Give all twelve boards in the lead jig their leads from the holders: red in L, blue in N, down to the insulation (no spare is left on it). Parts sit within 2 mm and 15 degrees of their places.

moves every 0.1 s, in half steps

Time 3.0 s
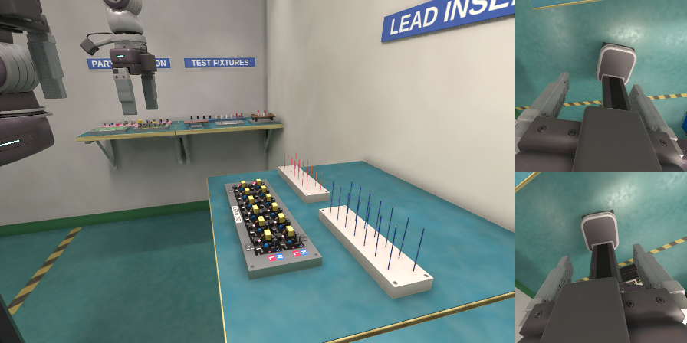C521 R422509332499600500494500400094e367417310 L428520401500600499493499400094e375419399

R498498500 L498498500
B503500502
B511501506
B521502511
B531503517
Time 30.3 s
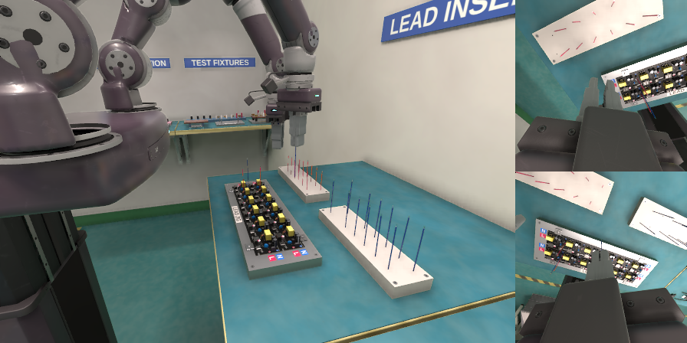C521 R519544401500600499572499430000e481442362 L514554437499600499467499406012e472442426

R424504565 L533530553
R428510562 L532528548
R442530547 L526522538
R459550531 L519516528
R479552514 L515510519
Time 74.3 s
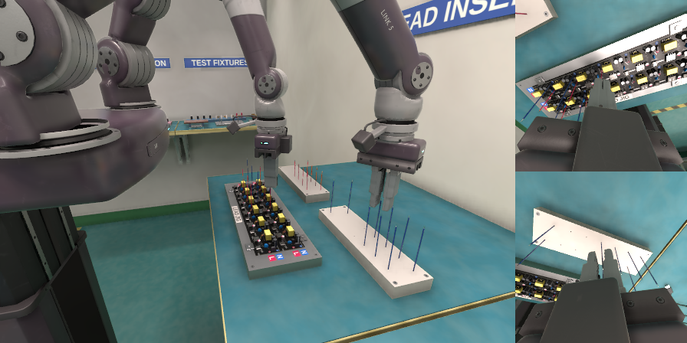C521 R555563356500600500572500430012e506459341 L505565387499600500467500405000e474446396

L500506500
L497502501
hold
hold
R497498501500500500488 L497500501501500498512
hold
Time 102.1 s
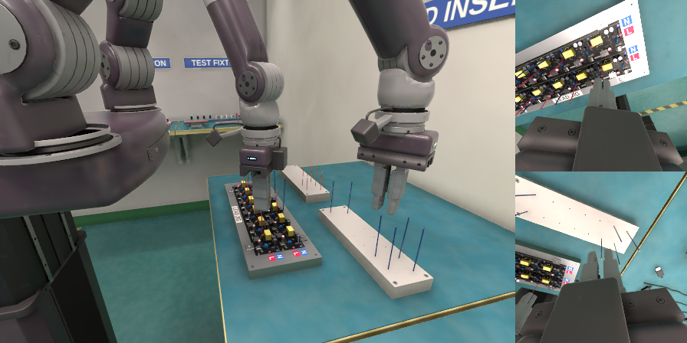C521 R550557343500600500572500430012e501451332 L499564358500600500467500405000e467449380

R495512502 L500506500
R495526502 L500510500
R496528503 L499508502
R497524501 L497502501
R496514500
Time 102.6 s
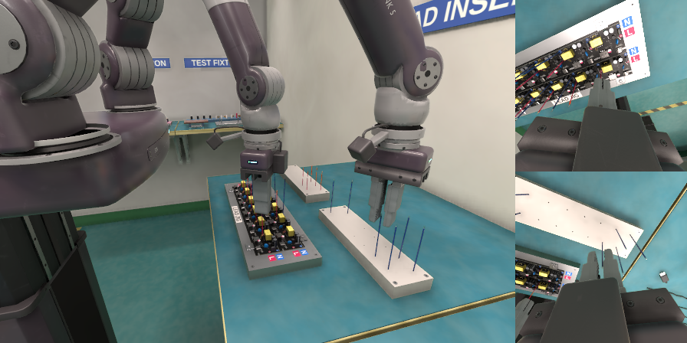C521 R549563343500600500572500430012e503455333 L499565358499600500467500405000e468450379

hold
hold
R497498501500500500488 L497500501500500500512
hold
R499498502
hold
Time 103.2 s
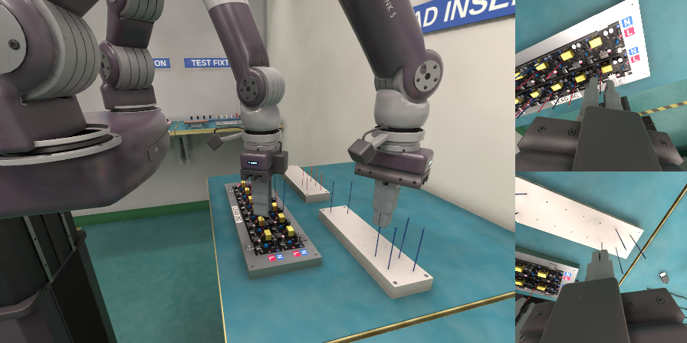C521 R549564342500600500572500430000e503455333 L499565358499600500467500405012e468450379

L496496503
L496478503
R496494503 L498454504
R496476503 L501428507
R495456504 L505416516
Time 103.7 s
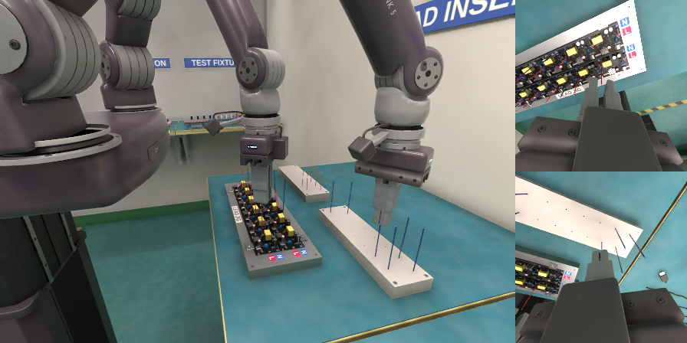C521 R550563342500600499572500430000e503454333 L499559358499600500467500405012e464444382

R487434507 L520428540
R474422511 L532454564
R449438521 L544484581
R426462530 L550510591
R412480536 L549522593
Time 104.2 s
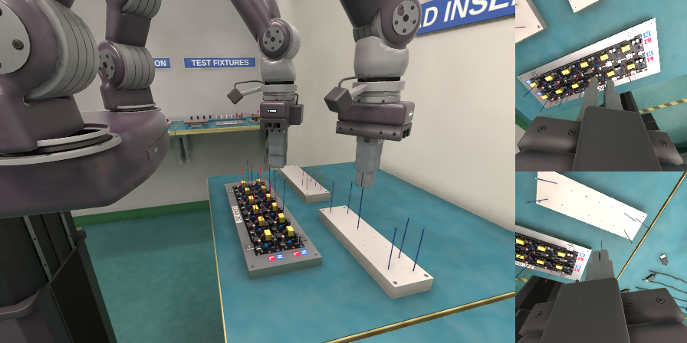C521 R539546347500600500572500431000e491440334 L509547376499600499467499406012e466439393

R404486538 L547526592
R399488540 L549526593
R397490539 L549526593
R402494537 L549526593
R410502535 L550526591
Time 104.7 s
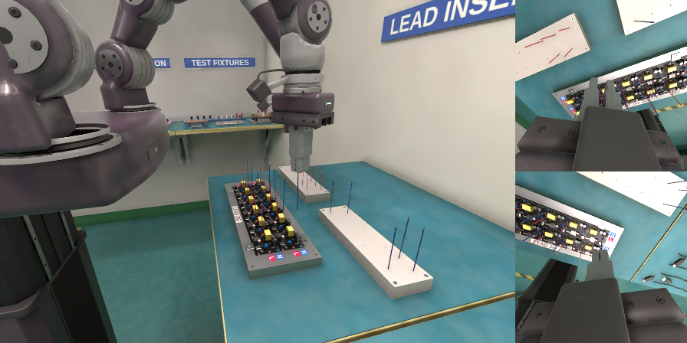C521 R513544357501600499572499430000e475431338 L523554400499600499467499406012e477447406

R430528527 L552528592
R453556517 L549528588
R478560509 L545524579
R492548503 L536520566
R496532498 L525514547
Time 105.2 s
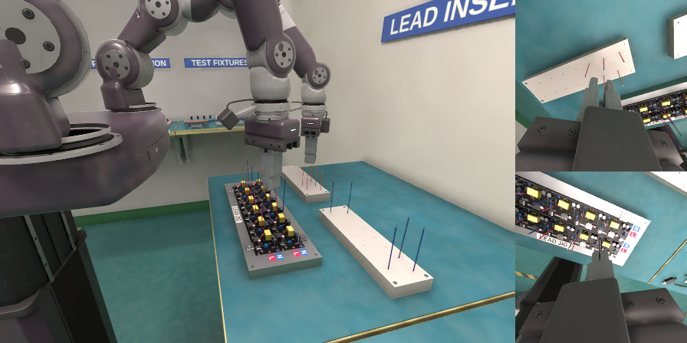C521 R503556361500600499572500430000e476436344 L536561422499600499467499406012e485458418

R495520497 L514508530
R495510497 L506502514
hold
L500498500
hold
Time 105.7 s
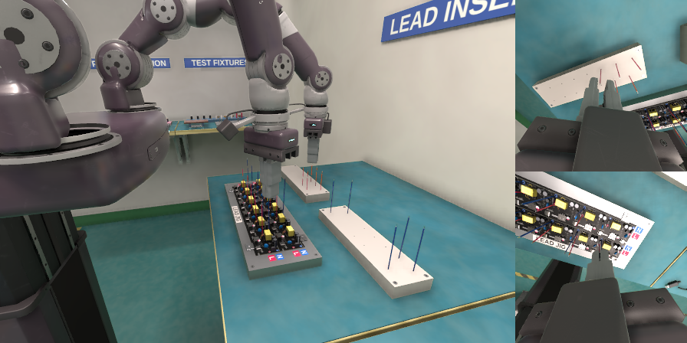C521 R503559361500600500572500430000e478438345 L538562426499600500467499406012e487460421

hold
hold
R498498499
R499498497 L497498496
hold
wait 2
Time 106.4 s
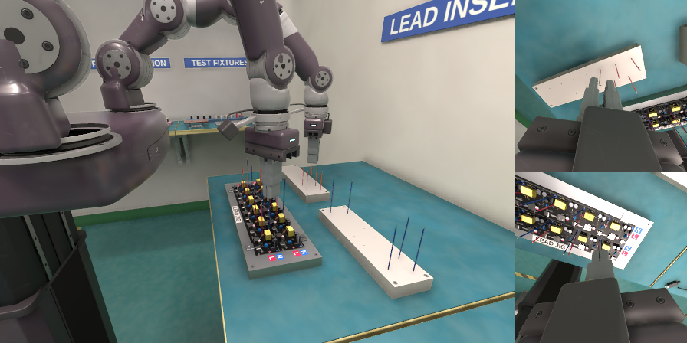C521 R503559360500600500572500430000e478438344 L539562426500600500467500406012e486460420

R496506500 L497512501
R495510502 L497526501
R497510501 L497528501
L498524499
R499502497 L498512499
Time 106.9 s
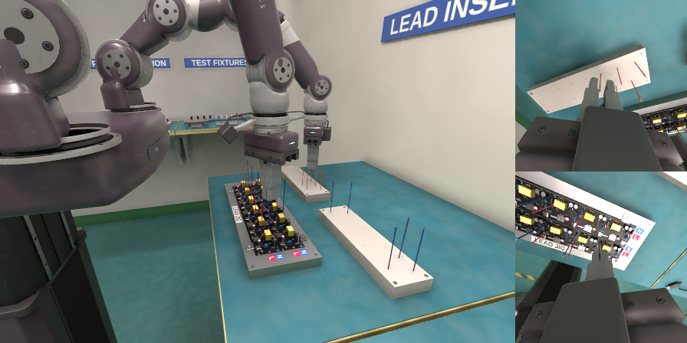C521 R503560361500600499572500430000e479439345 L539568426499600500467500406012e488464421

hold
R498502499 L498498499
hold
R498502499501500498512 L498498499500500500488
hold
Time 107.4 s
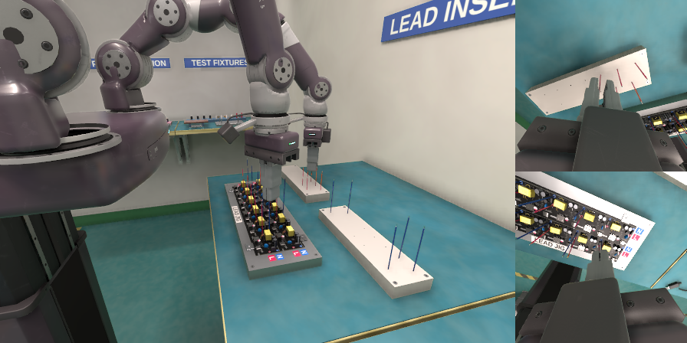C521 R503560360500600500572500430005e479439345 L538569426499600500467500406001e488464421

hold
R498498499500500500500
R496494498 L496496498
R496478498 L498476499
R498460499 L499452497
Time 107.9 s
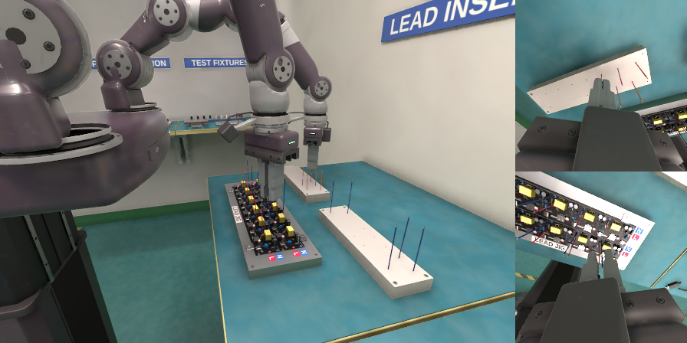C521 R503559360500600500572500430012e478438344 L539567426499600500467500406000e488463421

R501436498 L496426495
R507420495 L494410490
R530428486 L487414473
R554450478 L480432451
R575484473 L471464429
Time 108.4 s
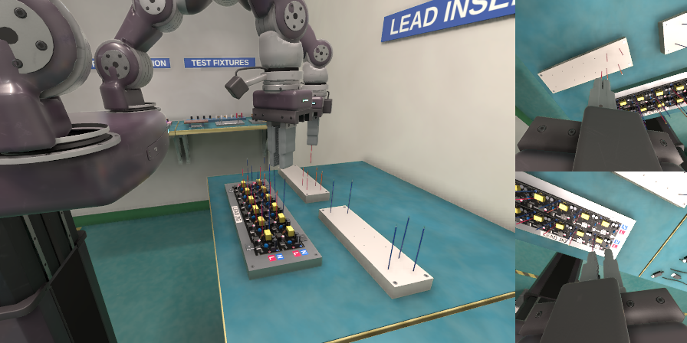C521 R509542358500600500572500430012e472429337 L536546421500600500467500406000e480449417

R588512469 L463492409
R592526466 L457504399
R589530467 L456502397500500500500
R587530466 L454502398
R587532466 L452502397
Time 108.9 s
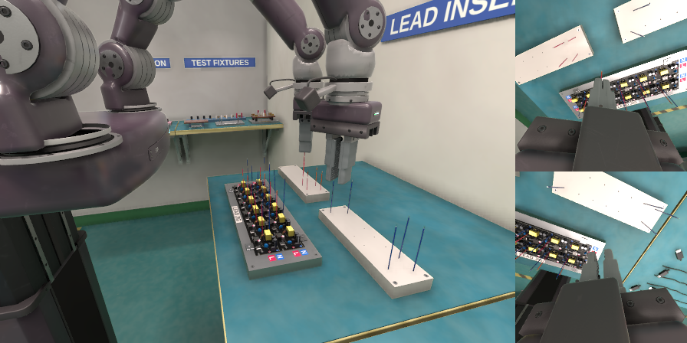C521 R534548350499600500572501430012e489439335 L525546394500600501467501406000e474443403

R586532468 L453504399
R585532470 L455504398
R574526475 L457506399
R560520479 L456512406
R543516486 L464536425
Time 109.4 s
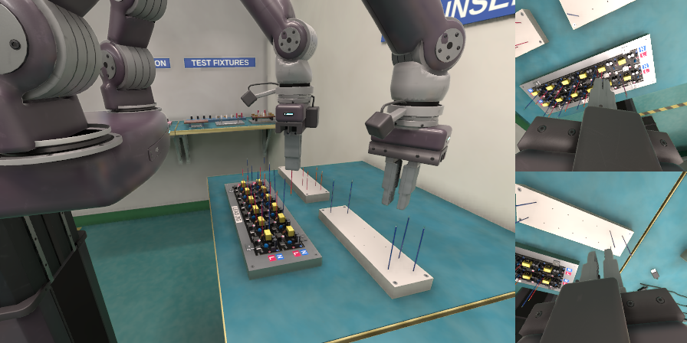C521 R556556342499600500572501430012e503453332 L514548368500600501467501406000e468443388

R527510491 L474560451
R513504497 L486564475
L493554492
L496538500
L496524503
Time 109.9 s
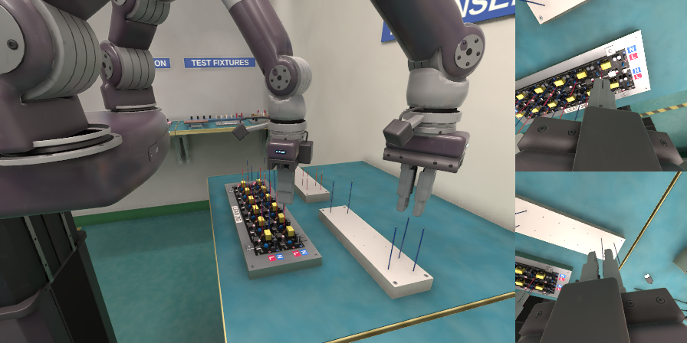C521 R560557341500600500572500430012e506456331 L511562360499600501467501405000e472452382

R497498501
L497502501
hold
hold
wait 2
R496496503 L496498503
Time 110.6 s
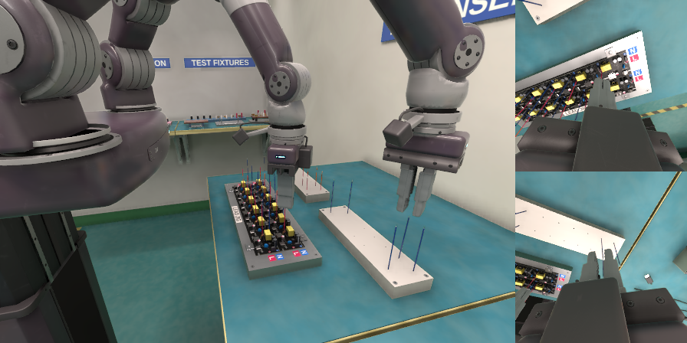C521 R560557341500600500572500430012e506457331 L511564361500600500467500406000e473453382

R495496504 L495498504
hold
hold
R499498502
hold
L499498502
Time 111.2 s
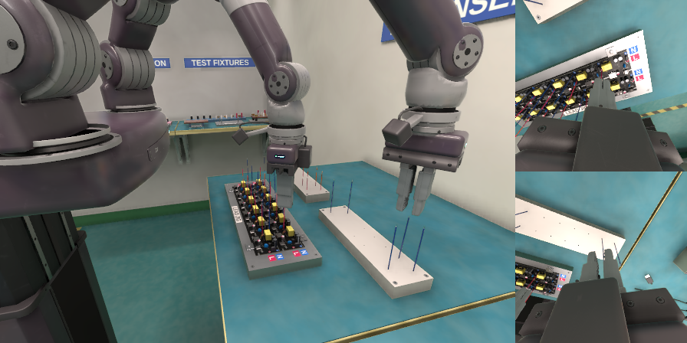C521 R560557341500600500572500430012e506456332 L511564361500600500467500406000e473453382

hold
L498498504
hold
hold
hold
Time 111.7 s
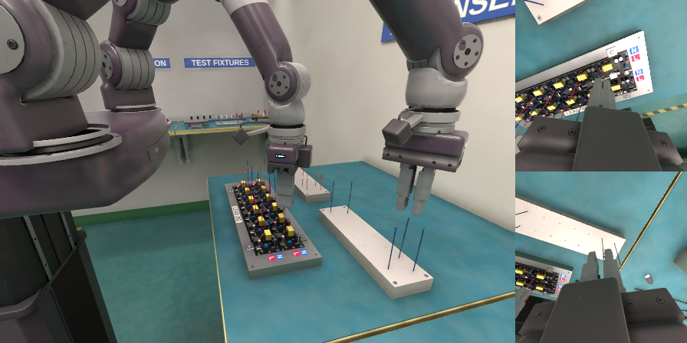C521 R560557341500600500572500430012e506456332 L511564361500600500467500406000e473453382

R498512499 L498504499
R499524497 L500510500
R498528499 L499508502
R497524501
R497514501 L496500503
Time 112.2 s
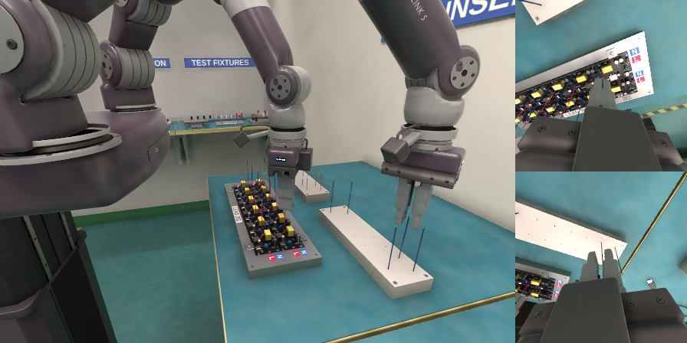C521 R560564341500600500572500430012e508460332 L511565361499600501467500406000e474454382

hold
hold
hold
R496496503500500500488 L497500501500500500512
hold
hold
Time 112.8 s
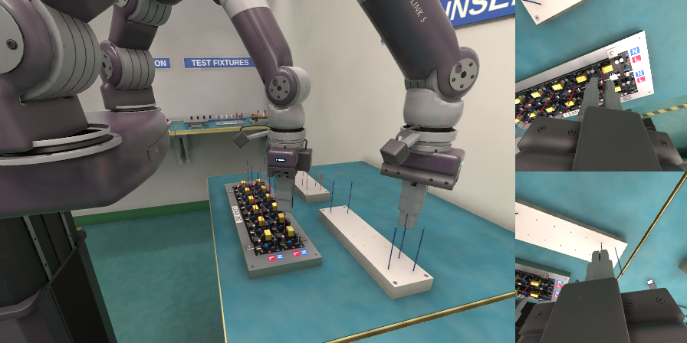C521 R560564341500600500572500430000e508461332 L511565361499600501467500406012e474454382

hold
R497486501 L497488501
R497468501 L497470501
R494444504 L499448506
R485424508 L500428513
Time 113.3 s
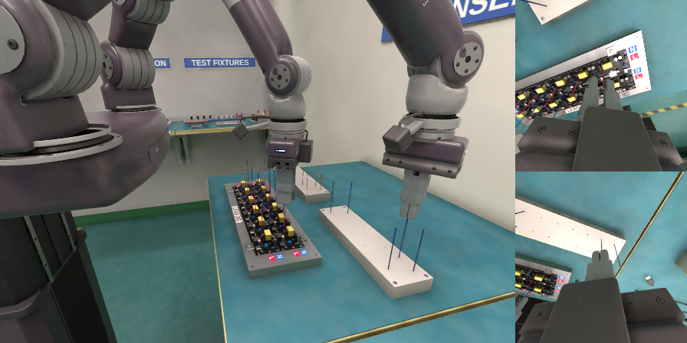C521 R559557341500600500572500430000e506456331 L511560361500600500467500406012e471450383

R463428519 L507428530
R436452532 L514450556
R419472544 L523476577
R409484550 L527502588
R405488550 L528518591
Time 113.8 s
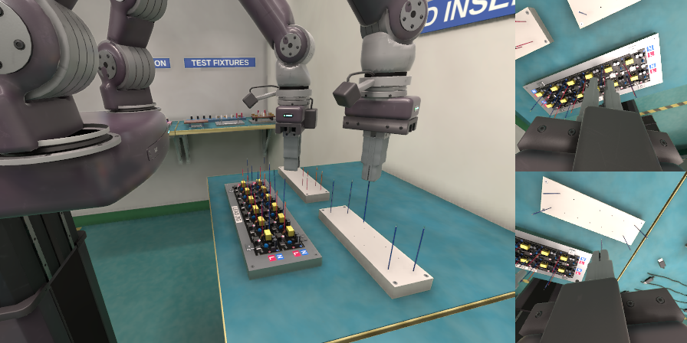C521 R543545350500600500572500430000e492441335 L516549377499600500467500406012e471443394

R403490549 L529526593
R404492547 L527528592
R407494545 L526526590
R421514540 L528528591
R445544528 L528528591
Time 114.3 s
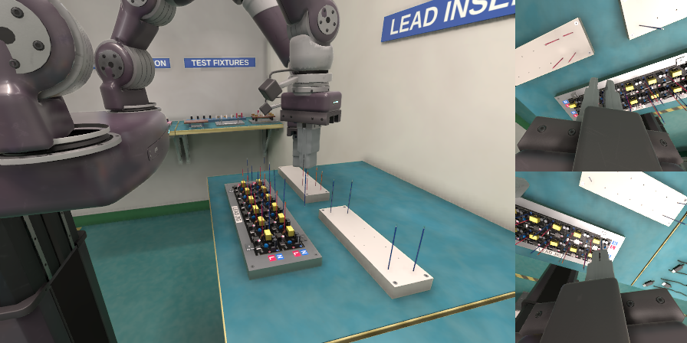C521 R518545362501600500572499430000e479434341 L524556402499600500467499406012e478449407

R468560515 L527526583
R486556506 L523522570
R495542502 L516516551
R494526499 L509508534
R496512498 L503504520
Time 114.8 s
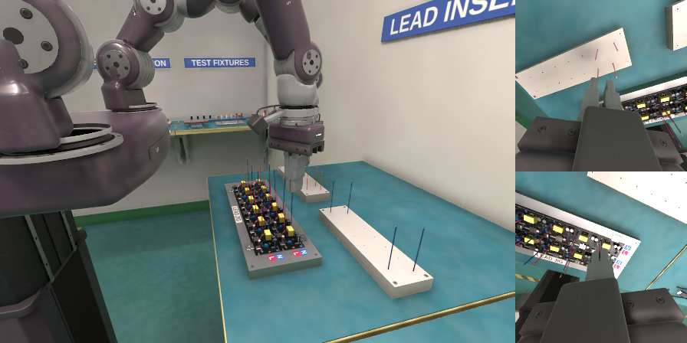C521 R514558364500600500572500430000e483441345 L531562419499600500467499406012e483454416

R496504498
hold
hold
hold
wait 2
R499500497 L499498497
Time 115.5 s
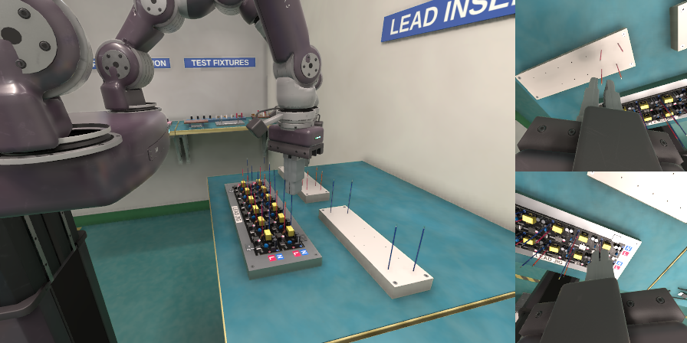C521 R514559364500600500572500430000e483441346 L531562420500600500467500406012e483455417

hold
hold
hold
R499504497 L496512498
R500508496 L496524498
R499510497 L499528497
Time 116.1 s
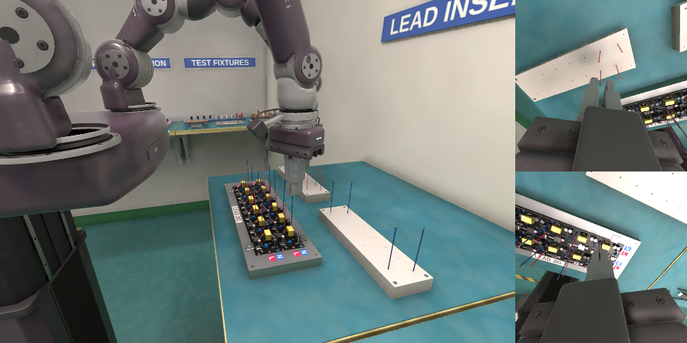C521 R515559363500600500572500430000e484441345 L530565420500600500467500406012e484457417

R498510499 L499524497
L500514500
L500504500
hold
R496510498
hold
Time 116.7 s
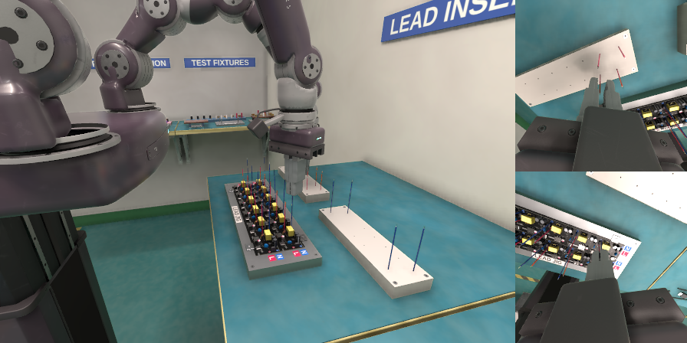C521 R515559363500600500572500430000e484442345 L531569419500600500467500406012e485460417

R498504499
R498498499
R498496499
hold
hold
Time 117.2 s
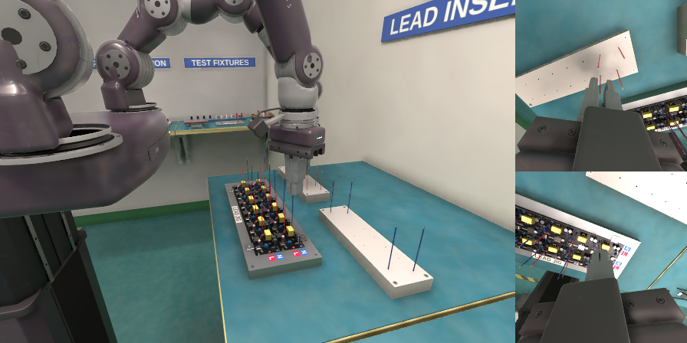C521 R515558363500600500572500430000e484441345 L531569419500600500467500406012e485459417

R496498500
hold
hold
hold
R496500498
hold
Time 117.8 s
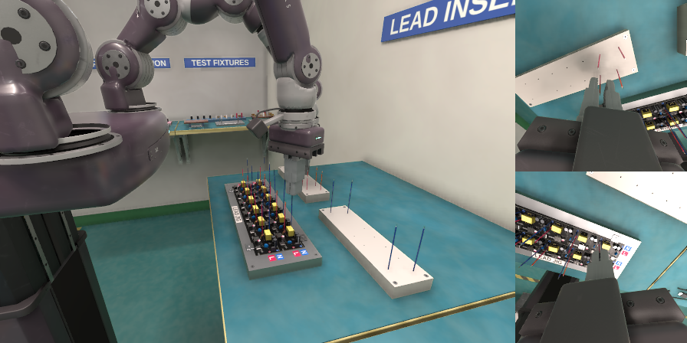C521 R514559363500600500572500430000e484441345 L531569419500600500467500406012e485459417

hold
hold
R498504504
R498508504
R499506502
R499502497
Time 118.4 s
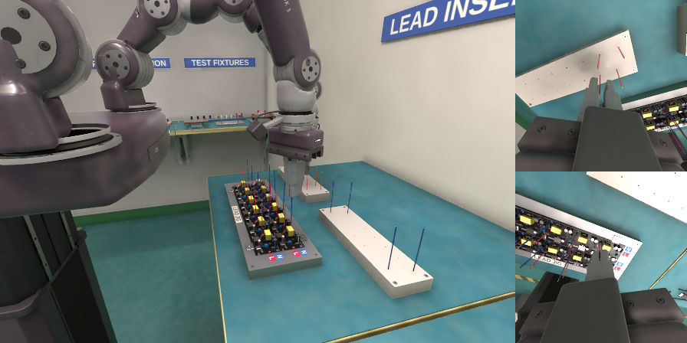C521 R514560364500600499572500430000e484442346 L531569419500600500467500406012e485459417

hold
hold
hold
R498500499500500500512 L498498499500500500488
hold
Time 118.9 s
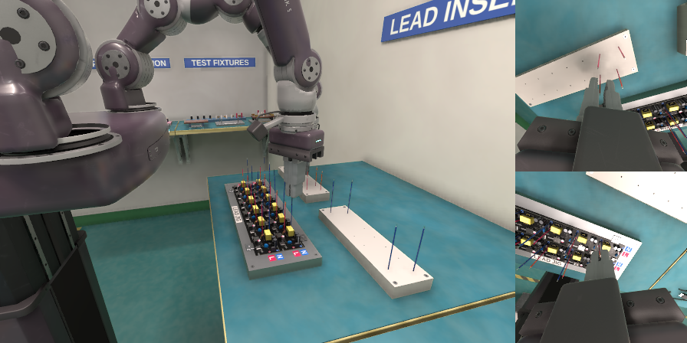C521 R514560363499600500572500430012e484442346 L531569419500600500467500406001e485459417

hold
hold
R496490498 L496488498
R496476498 L496466498
R498458499 L495442493
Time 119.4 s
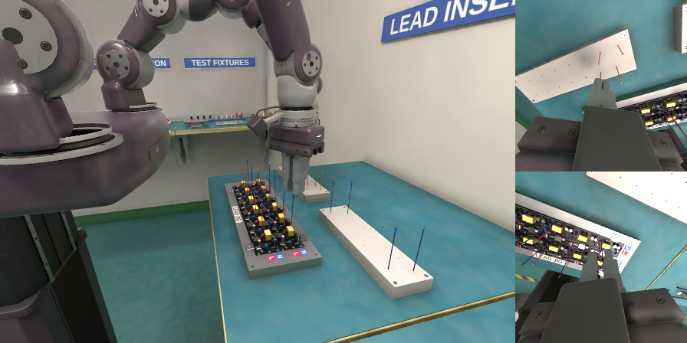C521 R515557363500600500572500430012e483441345 L531564419500600500467500406000e484457417

R500442496 L493422483
R510438489 L483426462
R523446478 L474450433
R540464466 L469468412
R554490456 L466478404
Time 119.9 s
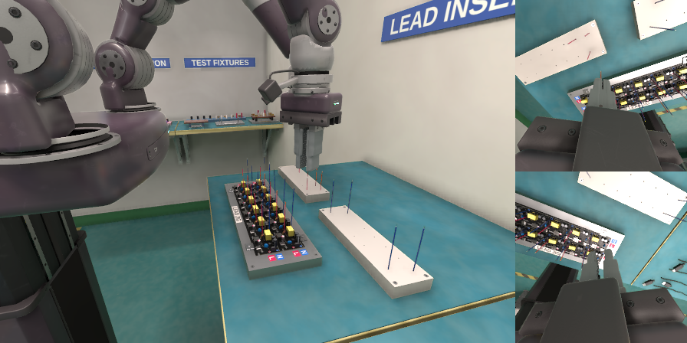C521 R521544358499600500572500430012e479434339 L524549404500600501467501406000e476445409

R561510451 L463482400
R562522449 L462484399
R561528451 L460484399
R560530450 L460482399
R559530451 L460482399
